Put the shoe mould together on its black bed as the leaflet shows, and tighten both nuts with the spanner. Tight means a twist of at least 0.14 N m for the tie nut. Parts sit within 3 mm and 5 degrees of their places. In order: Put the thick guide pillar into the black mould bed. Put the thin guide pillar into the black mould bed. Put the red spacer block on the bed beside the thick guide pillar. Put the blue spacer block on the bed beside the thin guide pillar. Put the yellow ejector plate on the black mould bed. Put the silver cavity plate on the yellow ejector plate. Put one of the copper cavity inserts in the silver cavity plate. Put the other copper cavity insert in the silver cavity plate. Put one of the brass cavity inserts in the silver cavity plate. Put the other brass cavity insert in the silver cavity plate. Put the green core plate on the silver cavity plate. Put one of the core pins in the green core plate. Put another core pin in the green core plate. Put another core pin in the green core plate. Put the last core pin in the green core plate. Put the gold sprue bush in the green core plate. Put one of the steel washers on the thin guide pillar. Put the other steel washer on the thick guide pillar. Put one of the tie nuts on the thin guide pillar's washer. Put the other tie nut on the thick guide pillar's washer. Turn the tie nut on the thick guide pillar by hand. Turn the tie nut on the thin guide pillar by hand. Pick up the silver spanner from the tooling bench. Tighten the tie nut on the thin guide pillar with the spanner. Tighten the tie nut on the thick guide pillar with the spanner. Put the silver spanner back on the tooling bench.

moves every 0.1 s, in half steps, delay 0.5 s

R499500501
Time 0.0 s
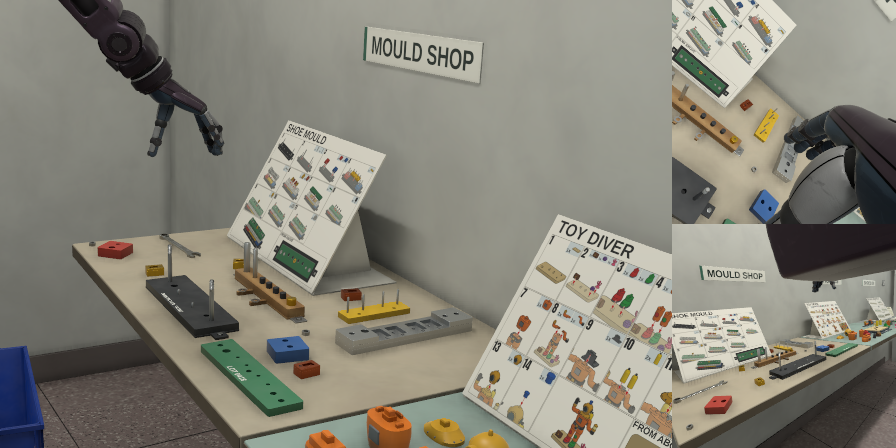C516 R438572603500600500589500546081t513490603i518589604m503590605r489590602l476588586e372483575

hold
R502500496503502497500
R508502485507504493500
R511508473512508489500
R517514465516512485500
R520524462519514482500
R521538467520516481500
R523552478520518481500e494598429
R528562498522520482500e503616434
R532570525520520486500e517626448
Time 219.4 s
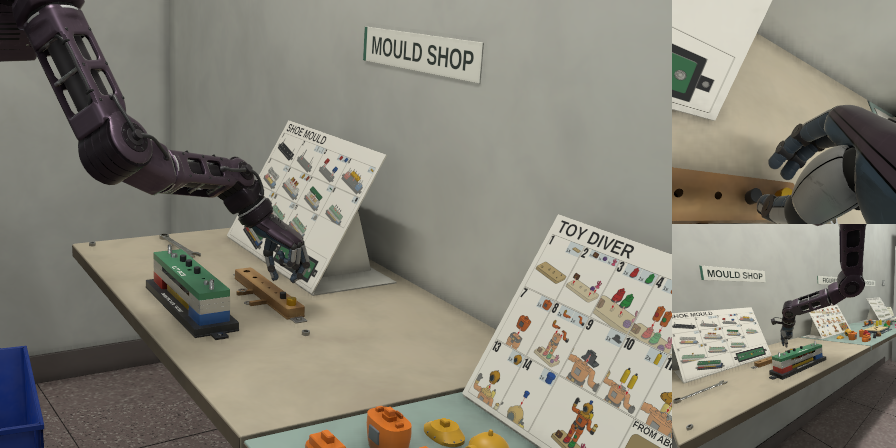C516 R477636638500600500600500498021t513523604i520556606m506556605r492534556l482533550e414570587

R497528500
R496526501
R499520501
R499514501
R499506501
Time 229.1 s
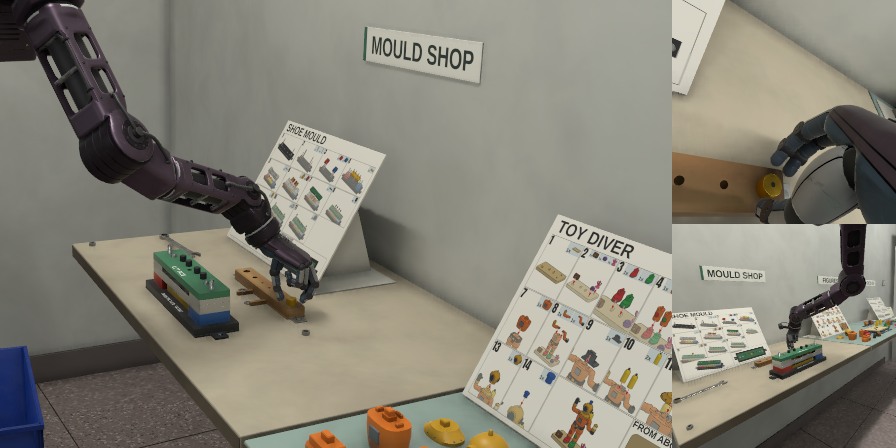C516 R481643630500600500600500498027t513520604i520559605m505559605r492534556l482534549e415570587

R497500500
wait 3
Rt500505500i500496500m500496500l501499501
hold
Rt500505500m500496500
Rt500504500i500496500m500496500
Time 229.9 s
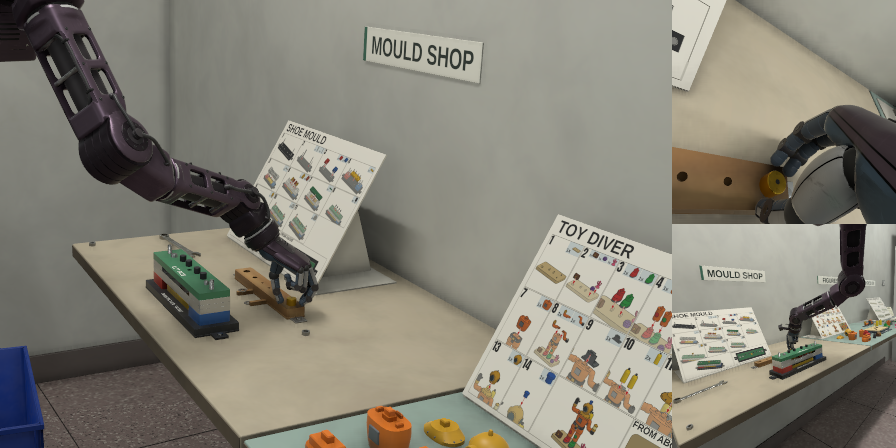C516 R481643630500600500600500498027t513520604i520559605m505559605r492534556l482534549e414570587

Rt500504500m500496500
Rt500504500i500496500m500496500
Rt500499500i500496500m500496500
Rt500499500i500501500m500498500
Rt500506498i500499499r500500499
Rt501510497i499499499m500500499r500500497l500500498
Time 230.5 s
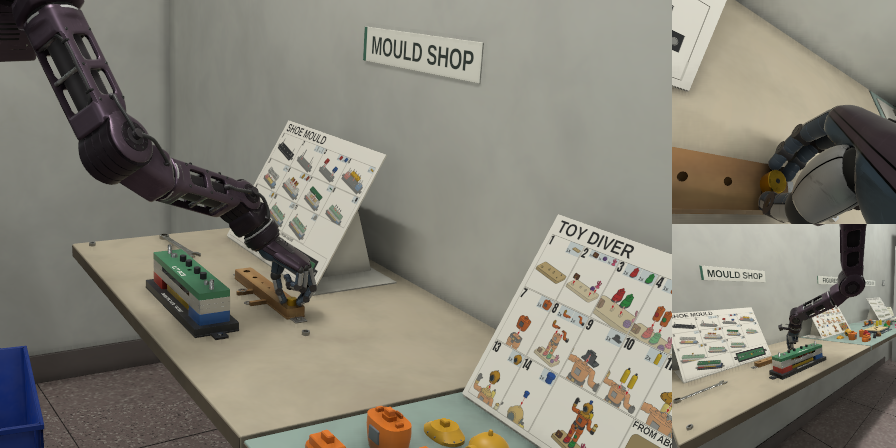C516 R481643630500600500600500498015t513526605i520554605m505553605r492534556l482533550e414570587

R499488501t501507499
R497468500t500504499l500500498
R489444500500496500500m500498499r500500498l500500498
R472424502500490500500
R442418505500482500500
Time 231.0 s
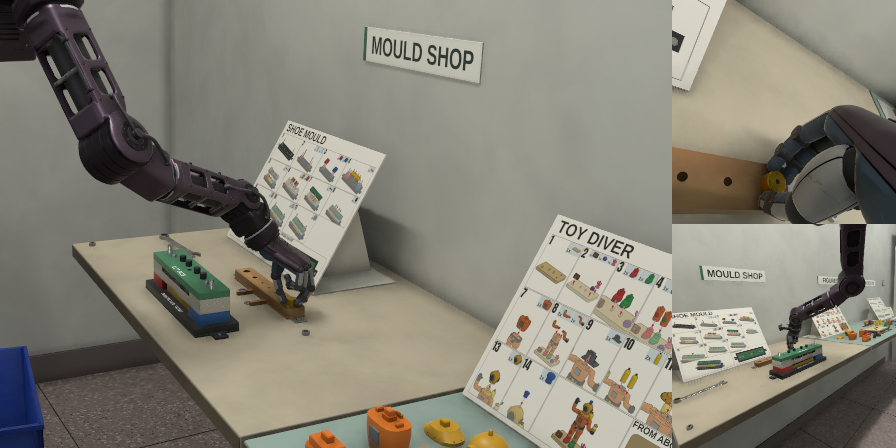C516 R481643630500600500600500498012t513527604i520553605m505552605r492534555l482533549e414570587

R412426509500474500500t501505499r500501499l500501499e488460426
R388442509500466500500i500497500r500501499
R377458509500462503500r500501498
R372472510500460503500m500497499
R372484510500460500500t500505499l500500499
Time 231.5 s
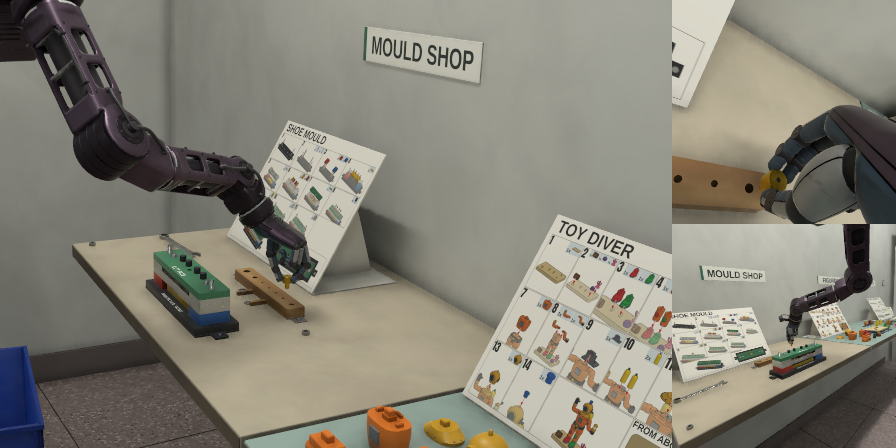C516 R475629631501600500600499505013t512527604i519553605m505552605r492534552l482533546e414565576

R388506509500464500500
R422536508500476503500
R456542506500486503500
R481524504
R496506504500498500500
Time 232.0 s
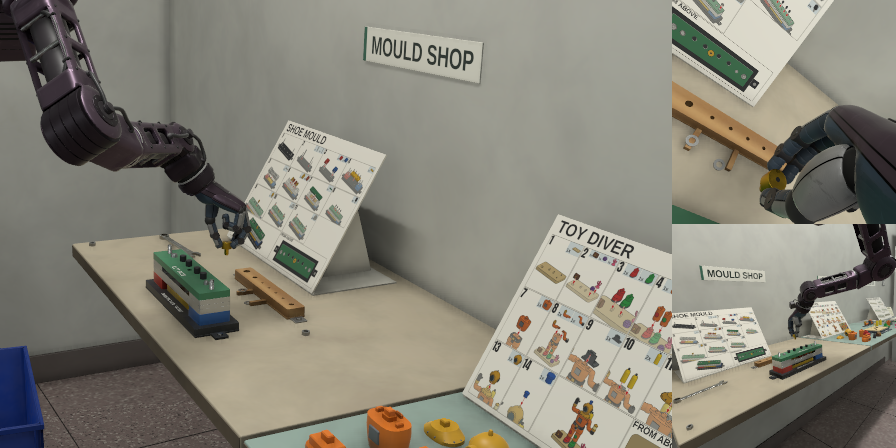C516 R441618633501600500592499540012t513528605i520553606m505552605r492535550l482534545e406557560

hold
R501500501
hold
R504506499508500503500
R509512497515500505500e506484489
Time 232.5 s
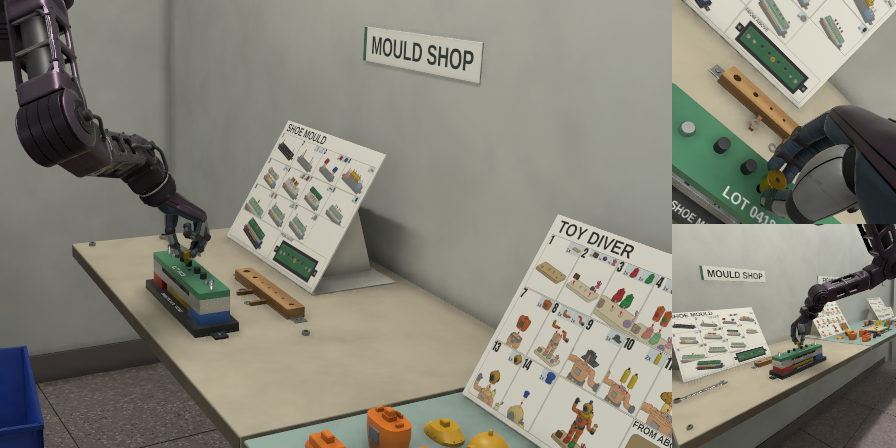C516 R433624634500600500588500548012t513528605i520553606m505552605r492535550l482534545e401558559

R509512497511500503500e506488492
R506510500e503498497
R503506503
R501504501500500500500
R501504501
hold
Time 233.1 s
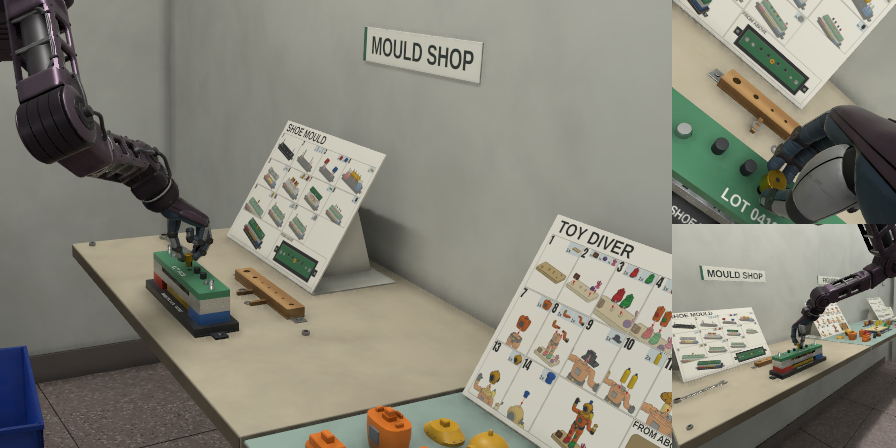C516 R435626633498600507588499548012t513528605i520553606m505552605r492535550l482534545e401556558

R499504501
R499508501
R499512501
R500512503
R500508503
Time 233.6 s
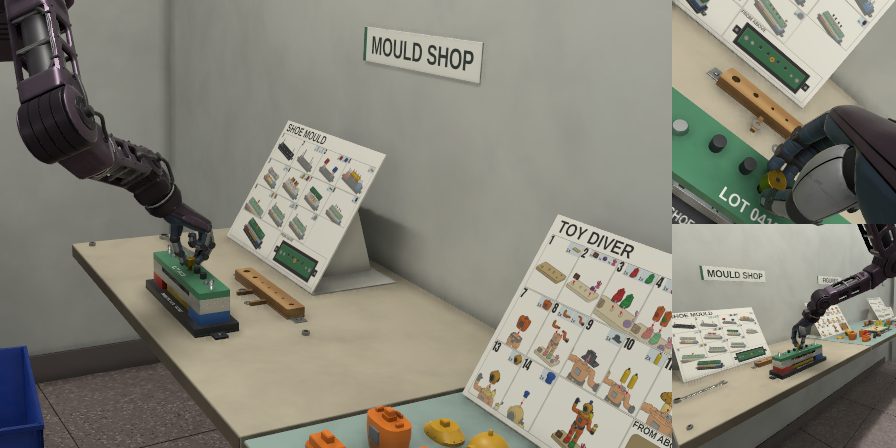C516 R435627633498600507588498548012t513528605i520553605m505552605r492535550l482534545e402557558

hold
Ri500497499m500499500
hold
hold
hold
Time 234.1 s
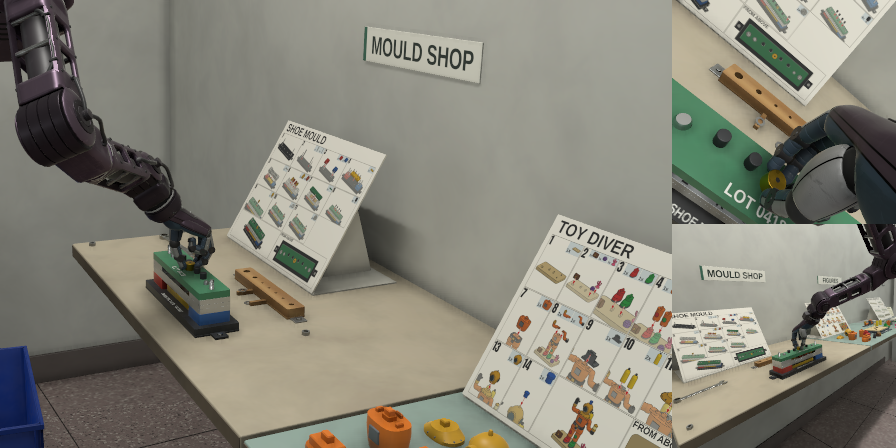C516 R435630633498600507588498548012t513527605i520553606m505551605r492535550l482534545e401558559

hold
R500502503
hold
hold
hold
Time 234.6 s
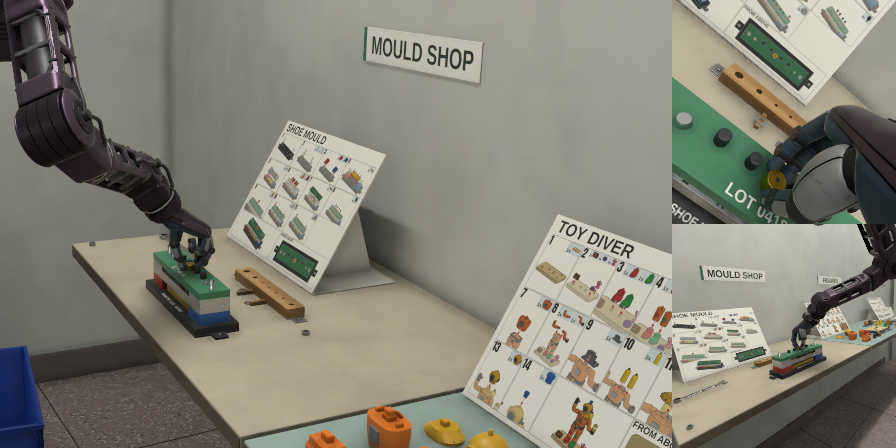C516 R435630633498600507588498548012t513527605i520553605m505552605r492535550l482534545e401558559

Rt500503499i499499499
Rt500501500i500500501m500500501
Rt500498500i500502500m500502500
Rt500496500i500504500m500505500
R500502503t500493500i500506500m500507500r500500501l500500501
Rt500493500i500504500m500506500r500499503
Rt500493500r500499504
Rr500499504l500500501
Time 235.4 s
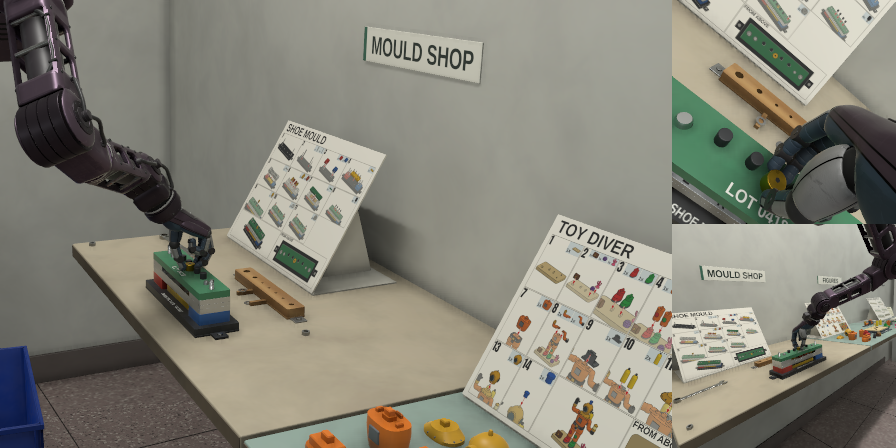C516 R435630633498600507588498548013t513527605i520553606m505552605r492535550l482534545e400558559

R501494501r500500502l500500501
R500484503r500500502l500500501
R499470501t500501500l500500501
R499462501t500502500m500499500l500500501
R499468501t500503500l501499503
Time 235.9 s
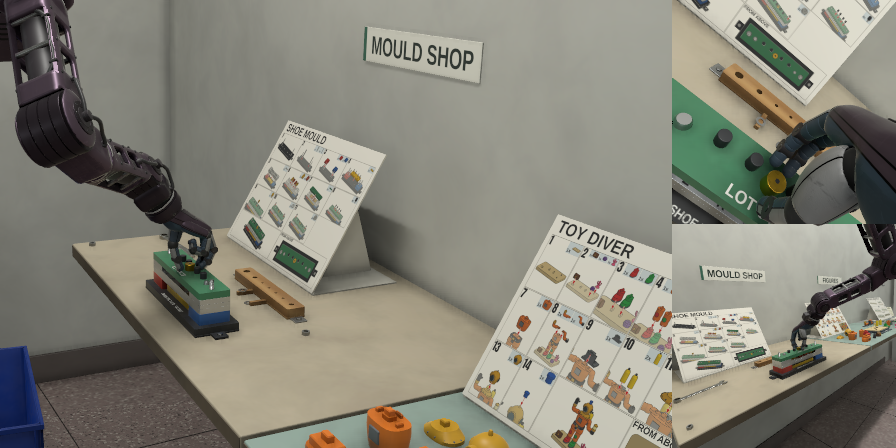C516 R435630634498600507588498548026t513520604i520558605m505559605r492534553l482534546e401558559

R500484503t500502500
hold
hold
hold
Rt513505500i500509501m500504502r500500501
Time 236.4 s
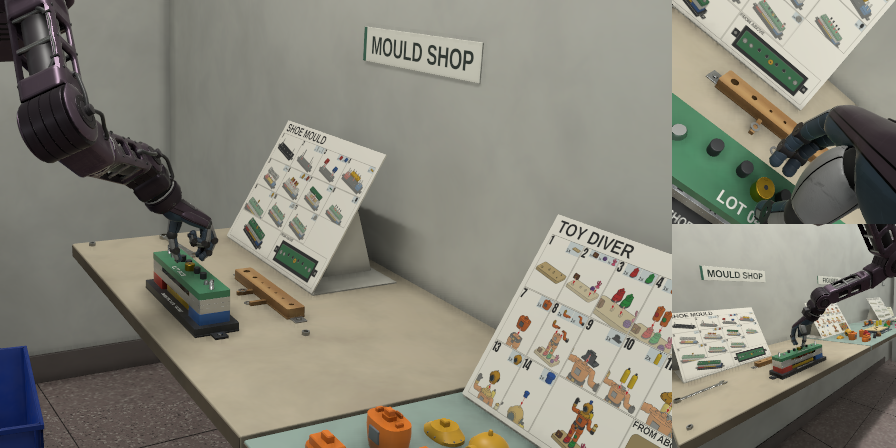C516 R435624633498600507588498548027t513519605i520558605m505559605r492534555l481534547e403555557

Rt533520494i502530498m500519504r499500514l500498504
Rt542537481i502551485m500546498r496522541l497506524
Rt531549468i502549478m499558485r494566539l490535537
Rt503550462i500528483m498548479r494583514l483562523
Ri500511490m499523485r497564489l486563498
Rt491514489m499508493r500527485l494534489
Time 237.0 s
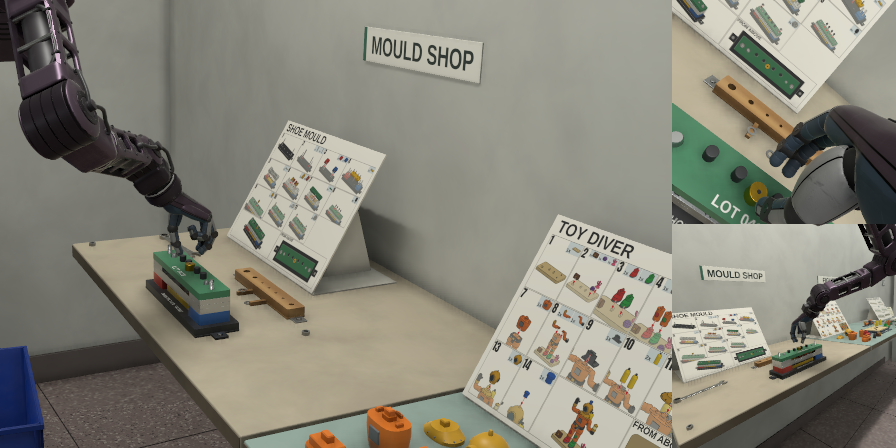C516 R435623633498600507588498548027t520523605i520563606m505561606r492534556l482533550e403555557

Rt496501501i497494505m499499501r500508493l499513491
Rt498488508i492469520m499463516r500485509l500497502
Rt490476510i492442522m500424503r503441511l505470511
Rt480466505i496435512m502420471r506420483l513440497
Rt473463496i499452501m502450460r506437461l514442473
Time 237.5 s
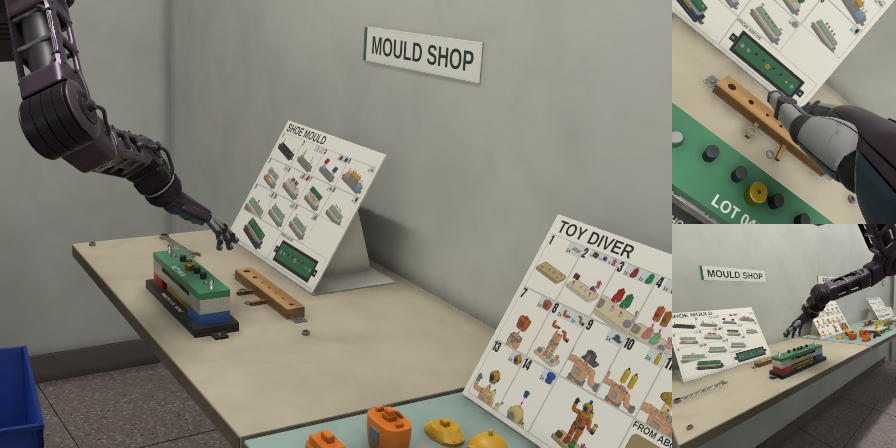C516 R435623633498600507588498548024t551584564i522616586m504624591r485614589l466594580e403555557

Rr503473460l505465465
Rl504490478
Rt496496498i500498499m500499495r500500493l503500493
R503500503t499499499i500498499l501500496
R518506510499494499500t499499499l501501497
